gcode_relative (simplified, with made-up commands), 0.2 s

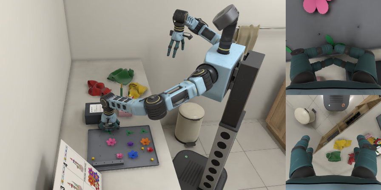R 344 -51 1189, 0 0 -100, 0 100 0, 112, tips 19 -66 131, 19 66 131, -19 66 131, -19 -66 131. L 476 462 840, 0 0 -100, 86 50 0, 3, tips 19 9 108, 19 -10 108, -19 -6 107, -19 6 107. Base. Camera -180 1256 1855, 40 -70 -59, -85 -53 6

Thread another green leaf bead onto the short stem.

T2 G91 G1 X-0.8 Y0.4 Z1.7 A0.0 B0.0 C0.0 S0.0
T2 M100 (thumb) 0.0 1.3 1.0
T2 M100 (index) 0.0 -2.5 2.0
T2 M100 (middle) 0.0 -2.9 2.5
T2 M100 (ring) 0.0 2.9 2.4
